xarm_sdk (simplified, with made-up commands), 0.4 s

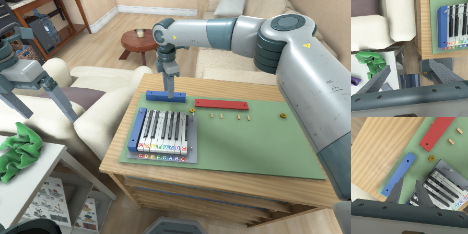R 675 89 104, 0 -1 -100, -88 -47 1, 40. L 395 400 236, 0 0 -100, 0 -100 0, 128. Base. Camera 132 10 587, 64 6 -77, 9 -100 0
right.set_servo_cartesian([675.3, 89.5, 103.6, 179.7, -0.3, -62.1])
right.set_gripper_position(267)
left.set_servo_cartesian([395.1, 399.8, 236.0, 179.9, 0.1, 0.0])
left.set_gripper_position(850)
base.move(0.0, 0.0, 0.0)

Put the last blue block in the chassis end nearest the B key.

right.set_servo_cartesian([717.9, 40.3, 76.6, 180.0, 0.0, -89.7])
left.set_servo_cartesian([395.2, 399.7, 236.0, 180.0, 0.1, 0.0])
